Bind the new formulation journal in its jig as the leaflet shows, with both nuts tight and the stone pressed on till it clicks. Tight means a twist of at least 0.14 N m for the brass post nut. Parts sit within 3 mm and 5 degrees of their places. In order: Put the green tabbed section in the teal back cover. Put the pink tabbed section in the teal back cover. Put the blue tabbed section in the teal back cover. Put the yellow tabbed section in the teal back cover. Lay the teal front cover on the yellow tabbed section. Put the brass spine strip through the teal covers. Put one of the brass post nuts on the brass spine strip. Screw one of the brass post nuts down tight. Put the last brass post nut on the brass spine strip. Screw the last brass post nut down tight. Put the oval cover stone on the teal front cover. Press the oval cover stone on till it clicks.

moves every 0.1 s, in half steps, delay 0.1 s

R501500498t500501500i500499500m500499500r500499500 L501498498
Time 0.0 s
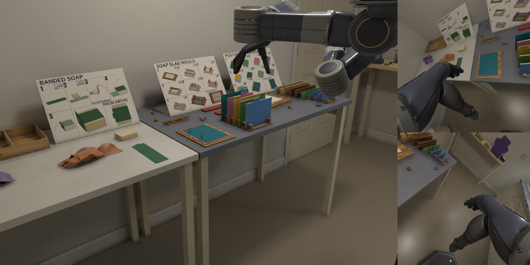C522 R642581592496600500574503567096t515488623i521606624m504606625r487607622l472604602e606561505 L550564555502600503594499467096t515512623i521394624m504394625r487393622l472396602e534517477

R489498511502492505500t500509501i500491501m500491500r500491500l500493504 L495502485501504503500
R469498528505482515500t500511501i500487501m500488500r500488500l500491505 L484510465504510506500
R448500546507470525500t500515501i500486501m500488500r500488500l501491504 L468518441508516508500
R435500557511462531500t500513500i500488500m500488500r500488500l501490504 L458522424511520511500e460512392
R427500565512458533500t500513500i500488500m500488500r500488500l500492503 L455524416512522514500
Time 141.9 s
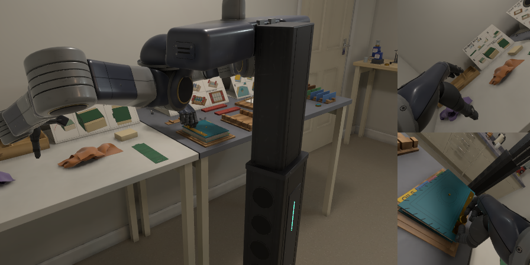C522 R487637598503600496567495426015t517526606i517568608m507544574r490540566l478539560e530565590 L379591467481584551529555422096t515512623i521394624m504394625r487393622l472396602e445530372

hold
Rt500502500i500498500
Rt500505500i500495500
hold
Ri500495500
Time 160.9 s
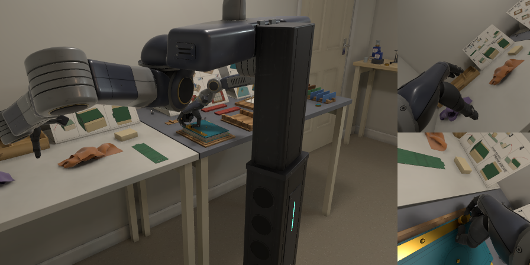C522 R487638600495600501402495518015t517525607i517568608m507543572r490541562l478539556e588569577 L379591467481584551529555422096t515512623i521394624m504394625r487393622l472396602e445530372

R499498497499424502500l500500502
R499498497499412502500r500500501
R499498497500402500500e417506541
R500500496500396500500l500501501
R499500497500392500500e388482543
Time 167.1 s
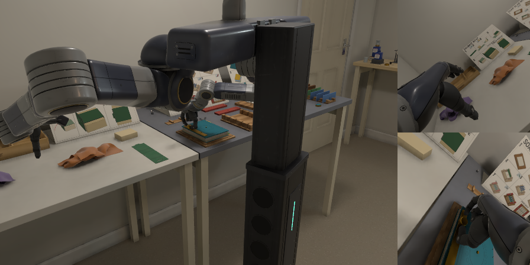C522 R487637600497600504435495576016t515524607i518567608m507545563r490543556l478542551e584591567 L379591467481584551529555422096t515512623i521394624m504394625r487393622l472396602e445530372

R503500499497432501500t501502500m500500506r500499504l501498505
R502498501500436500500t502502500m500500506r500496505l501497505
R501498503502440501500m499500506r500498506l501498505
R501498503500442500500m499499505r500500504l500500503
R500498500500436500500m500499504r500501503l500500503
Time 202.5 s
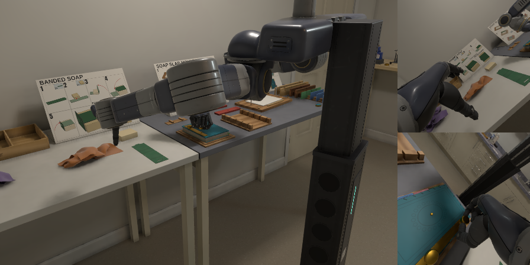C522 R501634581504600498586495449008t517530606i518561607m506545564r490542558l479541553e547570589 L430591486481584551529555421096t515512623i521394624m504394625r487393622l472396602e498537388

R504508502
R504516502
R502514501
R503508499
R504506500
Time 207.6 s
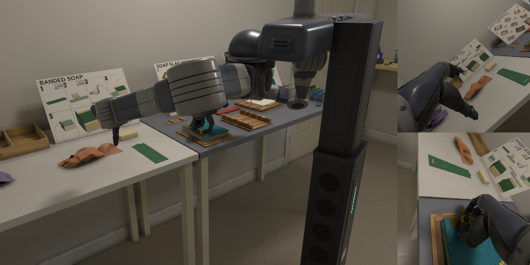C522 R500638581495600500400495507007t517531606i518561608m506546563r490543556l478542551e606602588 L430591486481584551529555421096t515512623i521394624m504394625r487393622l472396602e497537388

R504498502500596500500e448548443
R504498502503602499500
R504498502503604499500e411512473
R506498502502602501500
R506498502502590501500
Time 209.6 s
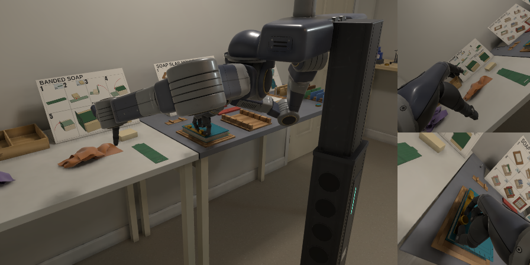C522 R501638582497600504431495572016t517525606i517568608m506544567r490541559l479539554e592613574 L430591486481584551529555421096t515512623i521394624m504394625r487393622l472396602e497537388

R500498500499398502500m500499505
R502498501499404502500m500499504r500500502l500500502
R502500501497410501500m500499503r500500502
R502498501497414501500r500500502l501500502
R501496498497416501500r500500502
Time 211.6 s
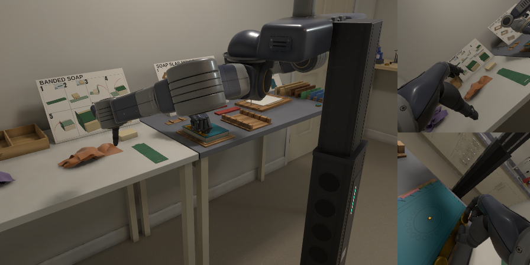C522 R500638580504600496574494433015t517526606i517568607m506543574r490540566l479539559e549573590 L430591486481584551529555421096t515512623i521394624m504394625r487393622l472396602e498537388

Rt500503500i500497500
Rt501505500i501495500
hold
Ri500495500
Rt500497500i500495500
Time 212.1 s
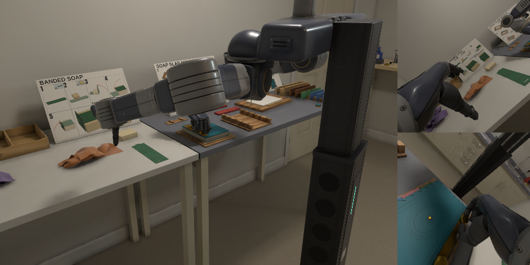C522 R500638580504600497574495433008t518530606i518563608m506543574r490540566l479539559e549573590 L430591486481584551529555421096t515512623i521394624m504394625r487393622l472396602e498537388

Rt500498500i500499500
Rt500501498i501498498m500500498r500500498l500501499
Rt500505498i501496497m500500497r500500497l501500497
R502500501500502500500t500505498m500500497
R502498501500528500500t501505499i501494498m500500497r500500497l501500497e514500513
R502498501500558500500m500500497r500500497l501500497
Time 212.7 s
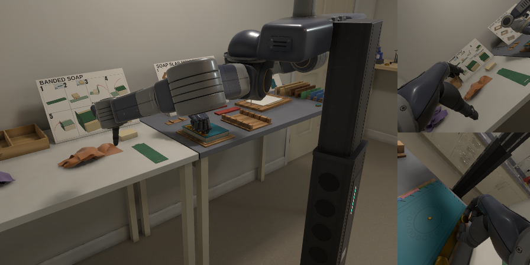C522 R500638580504600497571495430007t517530605i518562607m506543572r490540563l479539557e549573590 L430591486481584551529555421096t515512623i521394624m504394625r487393622l472396602e497537388

R503498503499580502500t501505499i501493498m500500497
R503498503499596502500t500505498m500500497r500500497l500500498e591534543
R503500503500602500500m500500497l500501498
R504500502500602500500e611542525
R504500502499602502500m500500497r500501498l500501498
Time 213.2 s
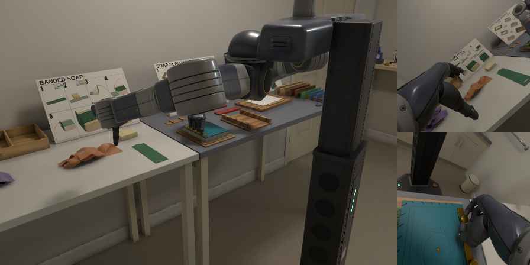C522 R500638581500600496496496400006t517531606i518562608m507543567r490540559l479540553e569580599 L430591486481584551529555421096t515512623i521394624m504394625r487393622l472396602e498537388

R504500502499598502500
R504498502499594502500e596534493
R504498502499590502500m500501498r500501498l500501499
R504500502499586502500
R504500500500582500500
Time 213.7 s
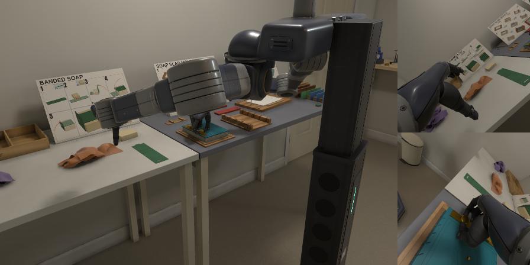C522 R500638581496600497419495441006t517531606i518562608m507544564r490541557l479541551e596590599 L430591486481584551529555421096t515512623i521394624m504394625r487393622l472396602e497537388

R504500500500578500500m500501499r499502499l500501500
R503500499500578500500
R503500499500580500500
R503498499500582500500
R503498499500590500500
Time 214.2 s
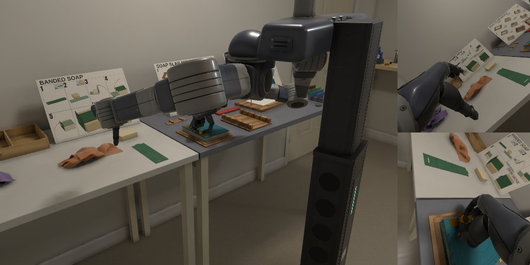C522 R500638582495600500401495513007t517531606i518562608m506545562r490543556l478542551e606600591 L430591486481584551529555421096t515512623i521394624m504394625r487393622l472396602e497537388

R503498499502598501500
R503498499503602499500e429540448
R503500499501602498500
R503500499501592498500e410502482
R504498500501576498500
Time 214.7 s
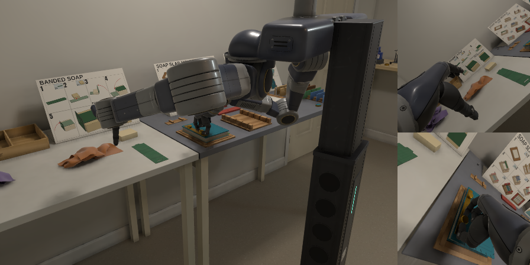C522 R501638581497600504451495587007t517531606i518561608m506545562r490543556l478542551e591613575 L430591486481584551529555421096t515512623i521394624m504394625r487393622l472396602e497537388

R504498500501546498500
R503498499501518498500
hold
hold
Rt501503498i501495497
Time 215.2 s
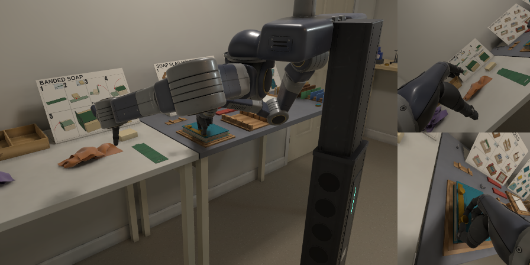C522 R501638581498600505478495597007t517531606i518562608m506545562r490543556l478542551e580612574 L430591486481584551529555421096t515512623i521394624m504394625r487393622l472396602e497537388

R504498502500498500500t500501499i500498499
R504498502500492500500t500499500i500501500
R502498501500484500500t500498500i500502500
R502500501500468500500t500496501i500503500e530502511
R504500502500450500500t499496500i499504500
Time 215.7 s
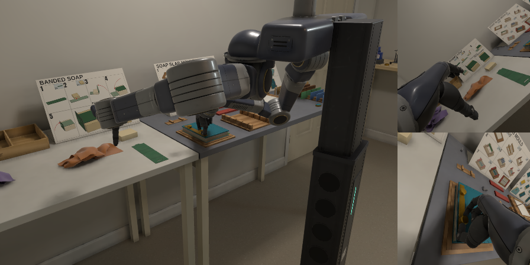C522 R501638581498600505468494595010t517529607i518564609m506545562r490543556l478542551e582612574 L430591485481584551529555421096t515512623i521394624m504394625r487393622l472396602e497537388

R504500502498426499500t499495500i499505499m500499505r500499502l500499501
R502500501498406499500i499503499m500499506r500498506l501498505e581490523
R500500500499398502500m500500506r500499504l500498504
R500500500499398502500t501500500m500500506r500499503l501498506e564452560
R502500501499404502500t501501500m500500505r500498504
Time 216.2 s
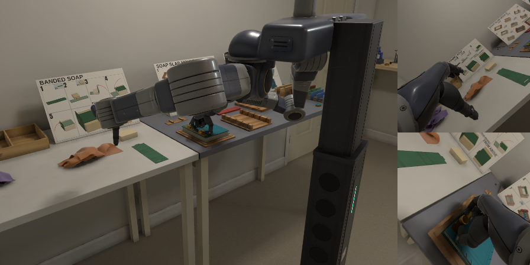C522 R500638581496600502410495543017t517524607i517568608m506544568r490541561l478540555e600610580 L430591486481584551529555421096t515512623i521394624m504394625r487393622l472396602e497537388

R502500501499412502500t501502500m500499505l501499504
R500498500497418501500
R500498500498422499500t500501500r500500502
R500496500500422500500
R500496500497422501500r500501501
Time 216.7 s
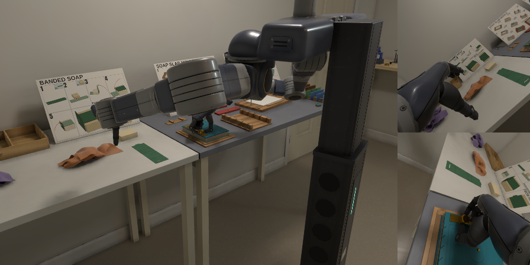C522 R500638581496600499407496464015t518526607i517568608m506543574r490539565l479539559e604593597 L430591486481584551529555421096t515512623i521394624m504394625r487393622l472396602e497537388

R501498498497418501500r500501501
R499498497499414502500
R499498497500410500500
R502498496500406500500e398460505
R502498496500402500500
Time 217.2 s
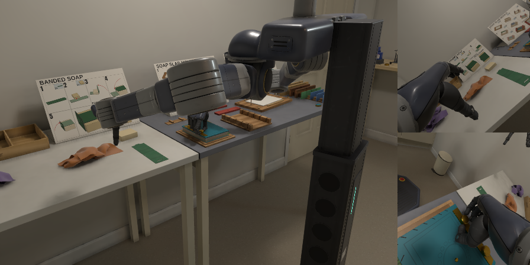C522 R500638581498600495462495408015t517526607i517568608m506543574r490540566l479539559e586586601 L430591486481584551529555421096t515512623i521394624m504394625r487393622l472396602e497537388

R501498498500400500500
R503498497500398500500e386456467
R503500497502400501500
R503500499502410501500
R504500500502426501500
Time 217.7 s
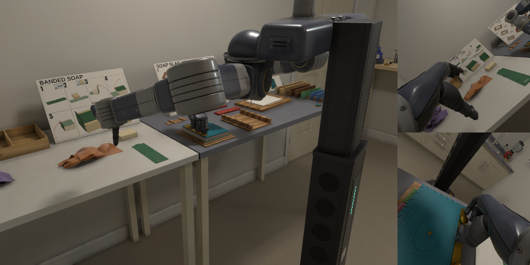C522 R500638580502600495553495415015t517526607i517568608m506543574r490540566l479539559e557575595 L430591486481584551529555421096t515512623i521394624m504394625r487393622l472396602e498537388

R506498502503458499500
R506500502503486499500
R504500502500498500500
hold
hold
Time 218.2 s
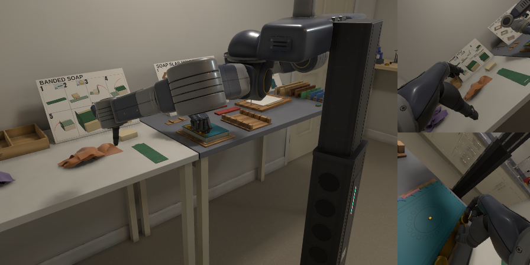C522 R500638580504600496573495432015t517526607i517568608m506543574r490540566l479539559e549572590 L430591486481584551529555421096t515512623i521394624m504394625r487393622l472396602e498537388

Rt500504500i500496500
Rt500505500i501495500
R504500500
Rt500501500i501495500
Rt500497499i500495500
Rt500499499i500498499
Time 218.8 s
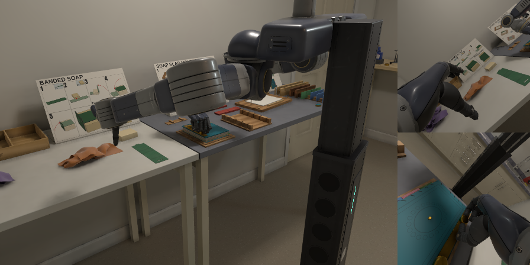C522 R500638580504600496573495432009t517529607i518563608m507543574r490540566l479539559e549572590 L430591486481584551529555421096t515512623i521394624m504394625r487393622l472396602e498537388

Rt500503498i500497498m500500497r500500498l500501498
Rt500503499i500498498r500500497l501500497
R502500501500506500500m500500497
R502498501500530500500i501497499m500500497r500500497l501500497e516500513
R502498501500560500500m500500497r500500497
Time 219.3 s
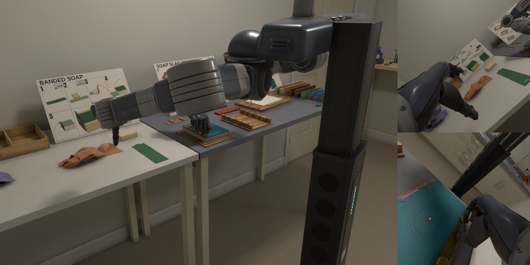C522 R500638580504600496570495429008t517530606i518563607m507543571r490540563l479539557e549572590 L430591486481584551529555421096t515512623i521394624m504394625r487393622l472396602e497537388

R504500502500582500500m500500497
R504500502499596502500m500500498r500501498l500501499e592534543
R504498502499602502500t501502500i500496499m500501498l500501499
R504498502500602500500t501503499m500501498r500501498l500501499
R501500503500600500500i500495498m500500497r500501498l500501498e610540512
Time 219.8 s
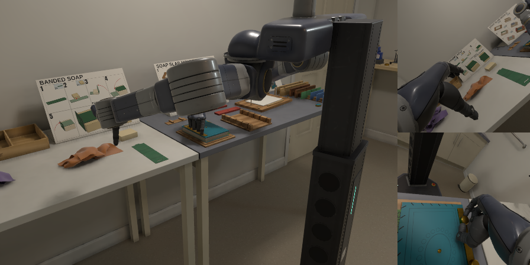C522 R500638580500600495493495400008t517530606i518562608m507544567r490541560l479540554e570579600 L430591486481584551529555421096t515512623i521394624m504394625r487393622l472396602e498537388

R501500503499598502500t501504498i501495498m500500497r500501498
R504498502499594502500i501494497r500501498l500501498e596530495
R504498502499588502500t500504498m500501498r500501498
R504500502500584500500
R504498502500582500500l500500499
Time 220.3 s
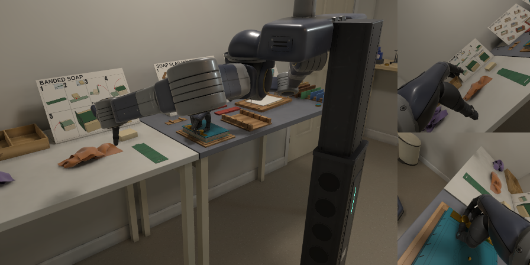C522 R500638581496600497418495443007t518531606i518562608m507545563r490542557l478541552e597589600 L430591486481584551529555421096t515512623i521394624m504394625r487393622l472396602e497537388

R504498500500578500500
R503498499500576500500
R503498499500578500500
R503498499500582500500
R504498500500590500500
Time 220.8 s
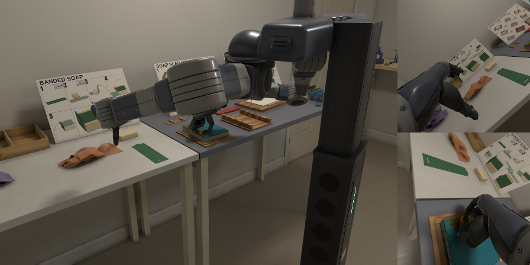C522 R500638581495600500401495515007t518531606i518562608m507545563r490542556l478541551e606598592 L430591486481584551529555421096t515512623i521394624m504394625r487393622l472396602e497537388

R504498500500598500500
R504498500501602498500e423542450
R504500500501602498500
R503500499501592498500e408504476
R505498498501574498500
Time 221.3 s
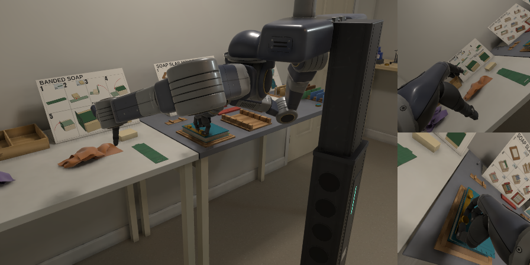C522 R501638581496600504452495588007t518531606i518562608m507545563r490542556l478541551e591612577 L430591486481584551529555421096t515512623i521394624m504394625r487393622l472396602e497537388

R504498500501542498500
R504498500501514498500
Rt500502499i501496498r499501499
R504498500501500498500t500500499i501497499m500500501r499500500l500500501
Rm500499502r500500501
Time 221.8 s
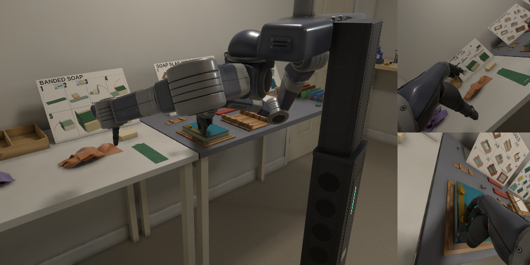C522 R501638581498600505477495597008t518531606i518562608m507545563r490543556l478541551e581611575 L430591486481584551529555421096t515512623i521394624m504394625r487393622l472396602e497537388

Ri500498499
Rt500501500i500499500m500500499r500501500
Rt500500501i500501500r500500499l500500499
R503498499500494500500t500498500i500502500
R502498501500484500500t500497499i500503499r500500499
R502500501500466500500t500495500i500504499
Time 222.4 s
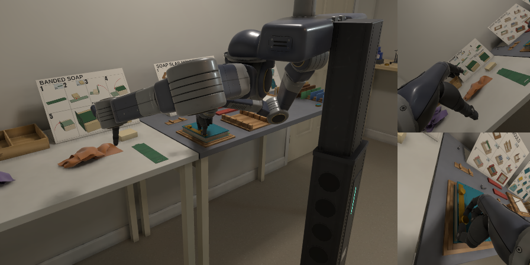C522 R501638581499600505475494597010t518530607i518564609m507545563r490543556l478541551e580611575 L430591486481584551529555421096t515512623i521394624m504394625r487393622l472396602e497537388

R502500501500448500500i499503500e551502513
R502500501498426499500t499499500i499502500m500499504r500498502l500500501
R502500501498406499500m500499505r500497503e584486531
R502500501499398502500m500499505
R502498501499400502500m500500504r500500502l501500501e565446562
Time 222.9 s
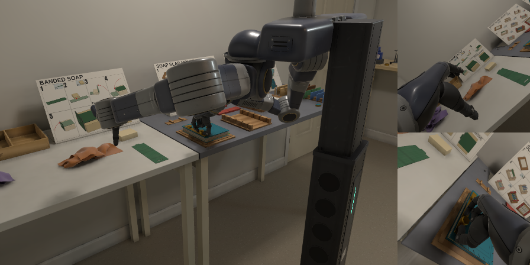C522 R500638581497600504426495567015t517526606i517567608m507544566r490541558l477541552e596610579 L430591486481584551529555421096t515512623i521394624m504394625r487393622l472396602e497537388

R502498501499406502500r500500502l502498503
R501500503497414501500m500500503l501498503
R501498503497420501500m500500503r500500502l500499502
R500498500499422502500m500500503r500500502l500500502
R500498500499424502500m500500503r500500502
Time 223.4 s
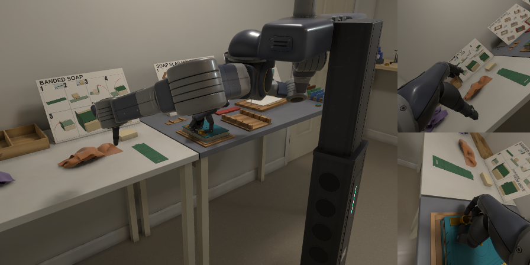C522 R500638581495600500401495486014t517526606i517567608m507544571r490540561l478539555e605593596 L430591486481584551529555421096t515512623i521394624m504394625r487393622l472396602e497537388

R500496500498422499500r500500502
R499496497498418499500r500500502l500500502
R499498497499414502500r500500502
R501498498499410502500r500500502
R501498498500406500500r500500502l500500502
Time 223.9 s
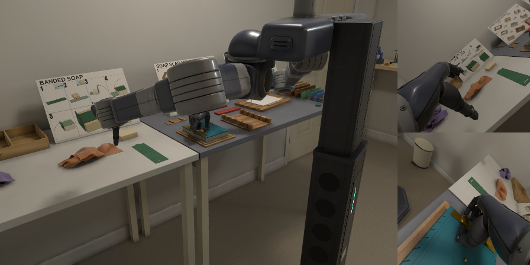C522 R500638581497600496439495421014t517526606i517568608m507544574r490540564l478540557e591586602 L430591486481584551529555421096t515512623i521394624m504394625r487393622l472396602e497537388

R502500496500402500500e387460491
R502498496500398500500
R502498496502398501500
R503498497502400501500e394460457
R504500500500410500500
